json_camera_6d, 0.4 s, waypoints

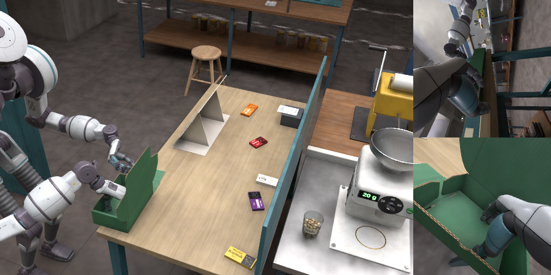R -380 312 1790, -3 79 61, 99 9 -7, 73, tips 20 12 153, 30 105 155, 6 105 154. L -392 151 2074, 81 55 -19, 37 -23 90, 45, tips 22 -25 153, 30 -91 155, 6 -91 154. Base. Camera 2135, 3 -80 -60
{"right": {"position": [-0.380, 0.312, 1.790], "rotation": [0.106, -0.602, 0.792, 0.994, 0.086, -0.067], "gripper": 0.073, "thumb": [0.020, 0.012, 0.153], "index": [0.030, 0.105, 0.155], "middle": [0.006, 0.105, 0.154]}, "left": {"position": [-0.392, 0.151, 2.074], "rotation": [-0.456, 0.799, 0.391, 0.365, -0.233, 0.901], "gripper": 0.045, "thumb": [0.022, -0.025, 0.153], "index": [0.030, -0.091, 0.155], "middle": [0.006, -0.091, 0.154]}, "base": [0.000, 0.000, 0.000]}

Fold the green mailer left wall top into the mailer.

{"right": {"position": [-0.380, 0.318, 1.795], "rotation": [0.106, -0.601, 0.792, 0.994, 0.078, -0.075], "gripper": 0.074, "thumb": [0.021, 0.011, 0.153], "index": [0.030, 0.105, 0.155], "middle": [0.006, 0.106, 0.154]}, "left": {"position": [-0.359, 0.173, 2.081], "rotation": [-0.409, 0.784, 0.466, 0.437, -0.280, 0.855], "gripper": 0.045, "thumb": [0.022, -0.025, 0.153], "index": [0.030, -0.091, 0.155], "middle": [0.006, -0.091, 0.154]}, "base": [0.000, 0.000, 0.000]}
